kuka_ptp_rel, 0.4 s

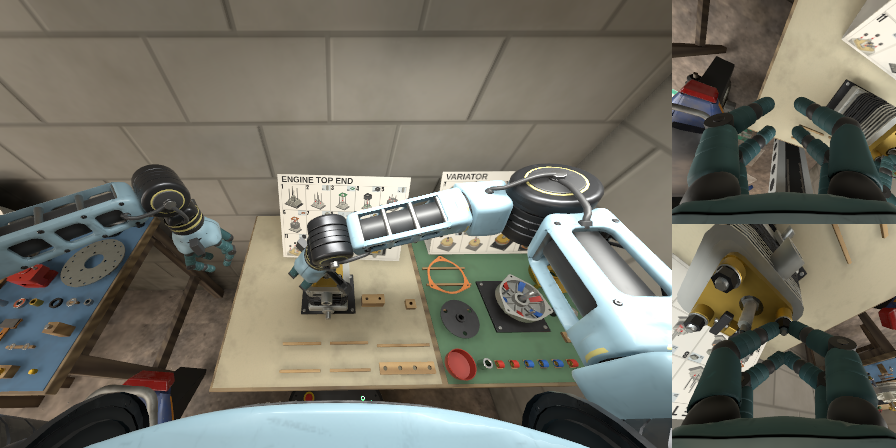R joints 86 17 -104 113 -115 65 144, 378 68 1022, 22 26 -94, -76 65 0, 6, tips 18 -11 129, 19 11 130, -19 5 128, -19 -5 128. L joints 81 74 -90 121 -96 84 -16, 398 286 1051, -1 0 -100, 43 -90 0, 19, tips 19 18 131, 19 -17 131, -19 -17 131, -19 17 131. Torso joints 833. Base. Head 0 52. Camera 129 2 1527, 62 0 -79, 0 -100 0

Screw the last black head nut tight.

R: PTP_REL {A1 -0.21, A2 -0.41, A3 0.19, A4 -0.19, A5 -0.24, A6 0.77, A7 1.82}
R: GRIP(0.0)
L: PTP_REL {A1 -0.02, A2 0.05, A3 -0.01, A4 -0.03, A5 0.01, A6 -0.04, A7 -0.09}
L: GRIP(19.6)
